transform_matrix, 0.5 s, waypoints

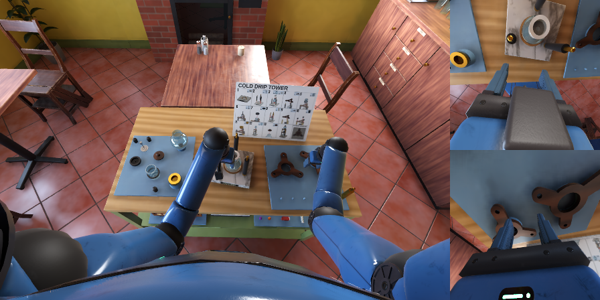R 574 -392 87, 19 1 -98, 3 100 2, 50. L 488 30 220, 19 -8 -98, -16 -99 5, 67. Base. Head 3 57. Camera 99 4 917, 54 3 -84, 5 -100 0
right matrix: -0.981 0.034 0.191 0.574 0.037 0.999 0.009 -0.392 -0.191 0.016 -0.982 0.087; gripper: 0.050
left matrix: 0.968 -0.159 0.192 0.488 -0.146 -0.986 -0.080 0.030 0.202 0.049 -0.978 0.220; gripper: 0.067
base: 0.000 0.000 0.000
head: 0.051 0.996

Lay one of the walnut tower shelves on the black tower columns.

right matrix: -0.965 -0.047 0.256 0.580 -0.044 0.999 0.018 -0.456 -0.257 0.006 -0.966 0.067
left matrix: 0.958 -0.162 0.238 0.460 -0.141 -0.985 -0.100 0.043 0.250 0.062 -0.966 0.152
head: 0.049 0.996
